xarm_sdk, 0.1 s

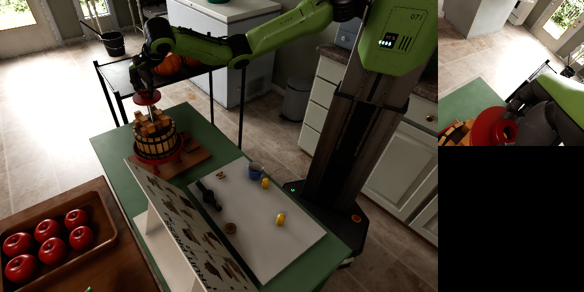R 491 -616 334, -1 1 -100, -13 -99 0, 28, tips 17 24 124, 25 68 125, 5 67 125, -10 43 56. Base. Camera 973 -19 771, -61 -40 -68, -54 84 -2
arm.set_servo_cartesian([491.2, -616.0, 333.6, -179.7, 0.4, -7.5])
arm.set_gripper_position(250)
arm.move_thumb(17.0, 24.3, 124.1)
arm.move_index(24.7, 68.0, 125.3)
arm.move_middle(4.9, 67.1, 124.9)
arm.move_ring(-9.9, 42.9, 55.8)
base.move(0.0, 0.0, 0.0)

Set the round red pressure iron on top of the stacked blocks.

arm.set_servo_cartesian([489.7, -619.2, 320.3, -180.1, 0.0, -9.0])
arm.set_gripper_position(118)
arm.move_thumb(19.8, 63.1, 107.0)
arm.move_index(20.8, 44.8, 117.1)
arm.move_middle(5.2, 47.2, 116.0)
arm.move_ring(-9.9, 43.0, 55.7)
